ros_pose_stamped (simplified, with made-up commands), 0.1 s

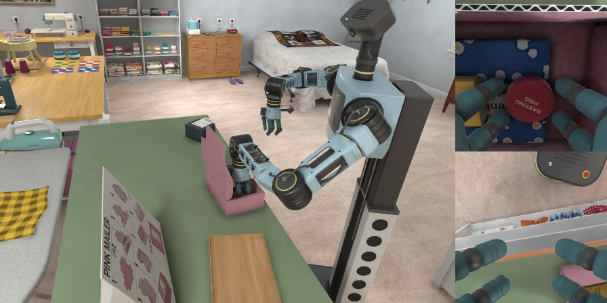R 327 -199 1029, 0 0 -100, -26 96 0, 37, tips 18 -27 111, 19 27 111, -19 26 111, -19 -26 111. L 434 87 896, 0 0 -100, -49 87 0, 46, tips 19 30 131, 19 -33 131, -19 -29 131, -19 29 131. Base. Camera 369 1104 1655, 10 -87 -49, -99 -13 4
right_pose: {position: {x: 0.3267, y: -0.1992, z: 1.0291}, orientation: {x: 0.133, y: -0.991, z: -0.002, w: 0.000}}
right_gripper: {position: 0.0370}
right_thumb: {thumb_x: 0.0185, thumb_y: -0.0266, thumb_z: 0.1109}
right_index: {index_x: 0.0186, index_y: 0.0266, index_z: 0.1109}
right_middle: {middle_x: -0.0186, middle_y: 0.0264, middle_z: 0.1107}
right_ring: {ring_x: -0.0186, ring_y: -0.0264, ring_z: 0.1107}
left_pose: {position: {x: 0.4338, y: 0.0871, z: 0.8959}, orientation: {x: -0.253, y: 0.968, z: 0.000, w: 0.001}}
left_gripper: {position: 0.0461}
left_thumb: {thumb_x: 0.0190, thumb_y: 0.0296, thumb_z: 0.1308}
left_index: {index_x: 0.0186, index_y: -0.0327, index_z: 0.1309}
left_middle: {middle_x: -0.0186, middle_y: -0.0294, middle_z: 0.1308}
left_ring: {ring_x: -0.0186, ring_y: 0.0294, ring_z: 0.1311}
base: {forward: 0.0000, left: 0.0000, turn_left: 0.000}

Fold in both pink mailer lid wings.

right_pose: {position: {x: 0.3268, y: -0.1993, z: 1.0291}, orientation: {x: 0.133, y: -0.991, z: -0.001, w: 0.000}}
right_thumb: {thumb_x: 0.0185, thumb_y: -0.0271, thumb_z: 0.1113}
right_index: {index_x: 0.0186, index_y: 0.0269, index_z: 0.1110}
right_middle: {middle_x: -0.0186, middle_y: 0.0264, middle_z: 0.1102}
right_ring: {ring_x: -0.0186, ring_y: -0.0264, ring_z: 0.1106}
left_pose: {position: {x: 0.4303, y: 0.0851, z: 0.9322}, orientation: {x: -0.253, y: 0.968, z: 0.000, w: 0.001}}
left_gripper: {position: 0.0430}
left_thumb: {thumb_x: 0.0190, thumb_y: 0.0304, thumb_z: 0.1308}
left_index: {index_x: 0.0186, index_y: -0.0293, index_z: 0.1308}
left_middle: {middle_x: -0.0186, middle_y: -0.0291, middle_z: 0.1308}
left_ring: {ring_x: -0.0186, ring_y: 0.0296, ring_z: 0.1311}
